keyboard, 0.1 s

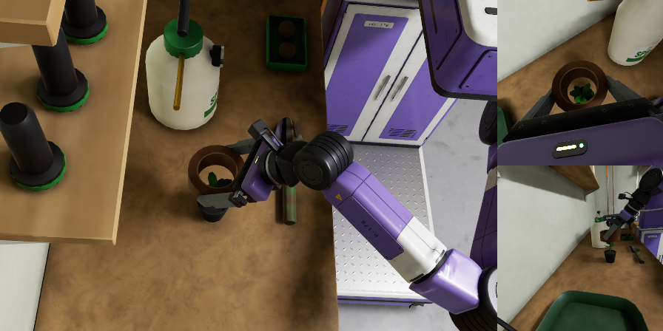R 45 979 492, -59 77 25, 39 0 92, 108. Camera 1157, 9 88 46, 99 -10 0

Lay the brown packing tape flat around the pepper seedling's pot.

> a1 f4 x19
